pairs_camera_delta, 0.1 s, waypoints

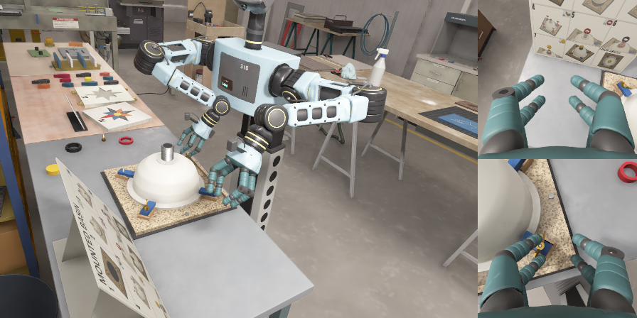R -208 -40 1305, -65 73 22, -31 -51 80, 43, tips 19 -30 131, 19 30 131, -19 29 131, -19 -27 131. L -38 88 803, -52 85 -2, -72 -43 55, 38, tips 18 27 131, 19 -27 131, -19 -27 131, -19 27 130. Base. Camera 712, 13 -86 -50

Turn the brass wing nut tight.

R: position x=+0 y=+5 z=-8 rotation rx=+0.0 ry=+0.2 rz=-0.3 grip=+1 thumb thumb_x=+0 thumb_y=-1 thumb_z=+0 index index_x=+0 index_y=+0 index_z=+0 middle middle_x=+0 middle_y=+1 middle_z=+0 ring ring_x=+0 ring_y=-5 ring_z=+1 | L: position x=+0 y=+1 z=+0 rotation rx=+0.0 ry=-0.2 rz=+0.2 grip=-1 thumb thumb_x=+0 thumb_y=+0 thumb_z=+0 index index_x=+0 index_y=+0 index_z=+0 middle middle_x=+0 middle_y=+0 middle_z=+0 ring ring_x=+0 ring_y=+0 ring_z=+0 | base forward=+0 left=+0 turn_left=+0.0
